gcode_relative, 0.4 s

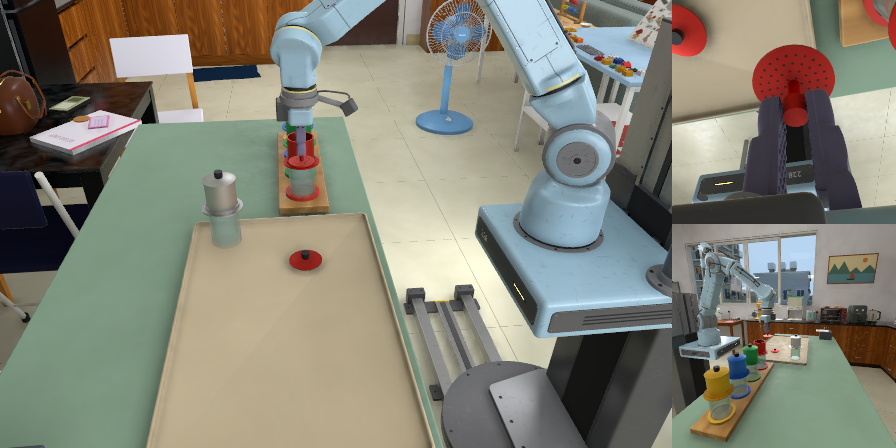R 552 -109 1005, 1 -1 -100, -1 -100 1, 12. Base. Camera 587 825 1428, -9 -84 -54, -99 11 0

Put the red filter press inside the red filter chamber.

G91 G1 X-2.5 Y-84.2 Z24.2 A0.0 B0.0 C0.0 S0.4
